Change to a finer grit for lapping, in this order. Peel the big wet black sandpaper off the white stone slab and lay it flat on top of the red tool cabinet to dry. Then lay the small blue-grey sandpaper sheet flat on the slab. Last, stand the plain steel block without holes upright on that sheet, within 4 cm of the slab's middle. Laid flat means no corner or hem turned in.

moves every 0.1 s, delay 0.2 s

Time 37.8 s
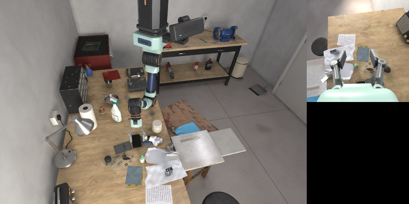C542 R473747425509571430401500488066e489750526

B505496504
hold
hold
hold
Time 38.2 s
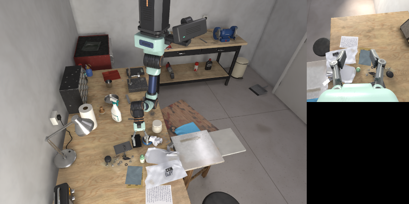C542 R478747420510571430401500485066e492750519

hold
R499508497500501500460
R499518494
R498529490501502500500
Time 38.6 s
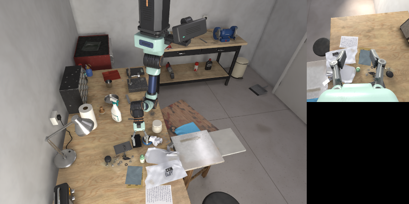C542 R477747420510571430401500486066e492750520

R497539487501504500500
R497546484501504500500
R497549484501504500500
R497548484501504501500
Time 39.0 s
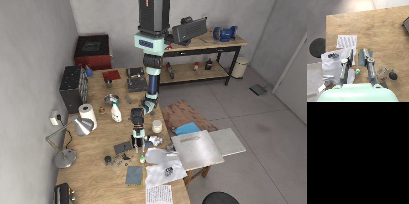C542 R476761415508572431401501489026e493750522

R497550484501505501500
R496550483501505500500
R496549484501504500500
R497549485501504501500
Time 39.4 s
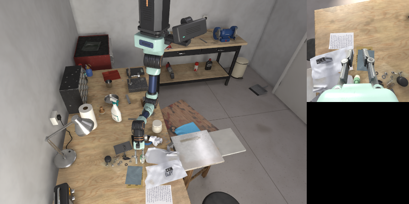C542 R475783408504574433400501495026e493750521

R497549486501504501500
R498547488501503500500
R498547491501503500500
R499544495
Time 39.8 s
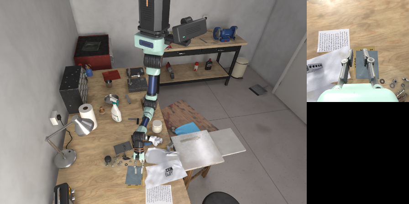C542 R473804402500575434400500501026e492749515

R499540497
R499531499
R500521500
R500511500
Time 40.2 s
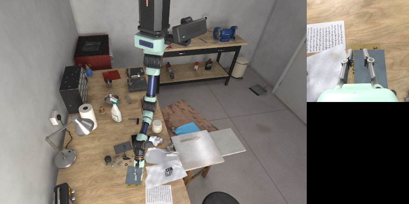C542 R473822400499576435400500503026e490747507

hold
hold
hold
hold
R498502500500501500500
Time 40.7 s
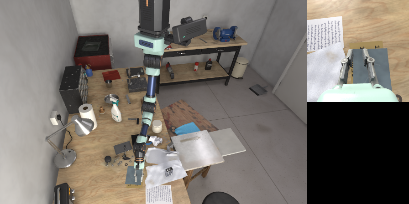C542 R473826399498575434400500503026e489746503

R497503500
R497503500
R497503500
R497503500500501501500
R497503500
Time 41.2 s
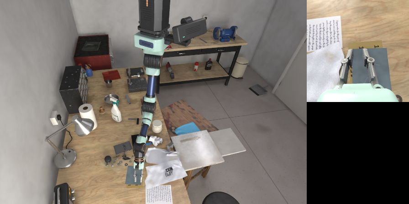C542 R472827400498575434400500504026e489746502

R499504500500500500500
R499505500
R500506500
R500506501
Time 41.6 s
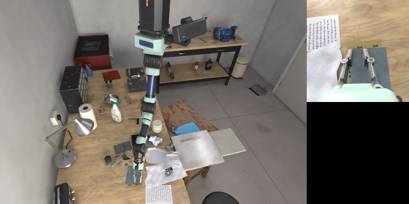C542 R471829400497575434400500504026e488746502

R500506500
R500500501
hold
hold
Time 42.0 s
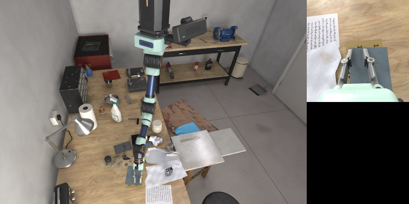C542 R471830399497575434400500504026e488745500

hold
hold
hold
R500501501
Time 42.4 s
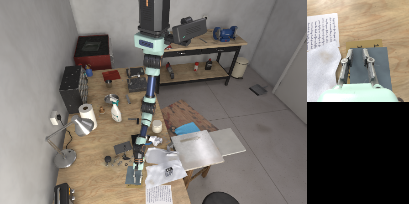C542 R471830400497575434400500504026e488745501

R500502501500500500490
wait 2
R501503500
R501503500500500500497
hold
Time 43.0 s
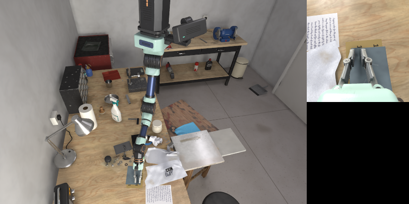C542 R471830400497575434400500504017e488745501

hold
R500502501501500500493
hold
hold
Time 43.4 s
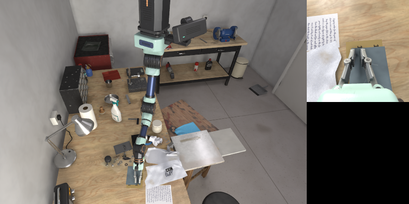C542 R471830399497575434400500504013e488745500

R501502501
R500502501500500500495
hold
hold
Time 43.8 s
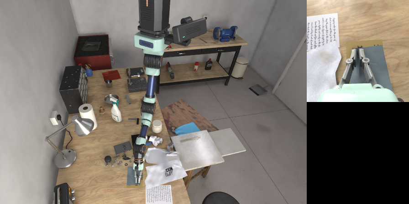C542 R471830399497575434400500504003e488745500

R500502501
hold
hold
R500493501
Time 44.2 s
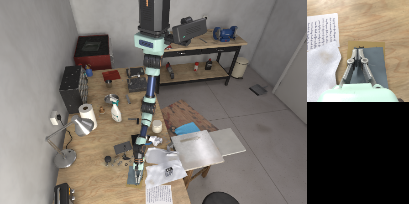C542 R471830399497575434400500504002e488745500

R500481501501499500500
R500466500500498500500
R500454499500497500500
R501447499500496500500
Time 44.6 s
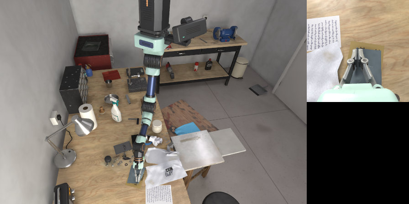C542 R471822400498576435400500503002e489747506

R501445499500496500500
R506447503500495500500
R513449508500493499500
R525462516500489499500
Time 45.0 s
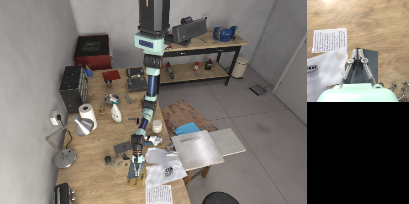C542 R471802400501576435400499498002e490749511

R536474524500486500500
R545487530500485500500
R546495531500485499500
R547499531500484499500
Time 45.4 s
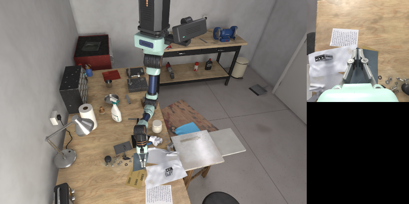C542 R486787410512576436402499480002e494751522

R548499533500483499500
R548499533500484499500
R547499532500484499500
R548500533500484499500
